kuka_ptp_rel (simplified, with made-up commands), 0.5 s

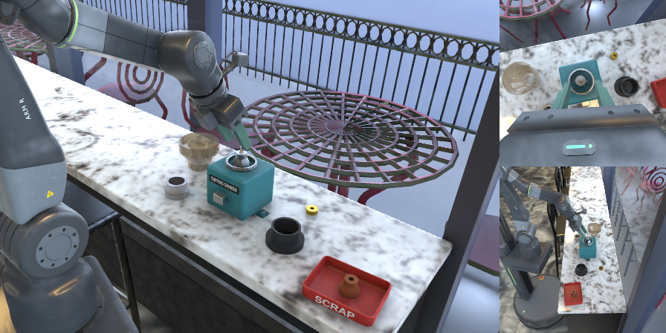R joints -16 2 111 -10 37 13, 460 26 168, 51 4 -86, 14 -99 4, 46. Torso joints 504. Camera -8 -663 574, 52 70 -49, 82 -57 4

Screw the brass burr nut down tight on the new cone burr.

PTP_REL {A1 11.20, A2 11.79, A3 -17.46, A4 9.14, A5 15.28, A6 -57.59}
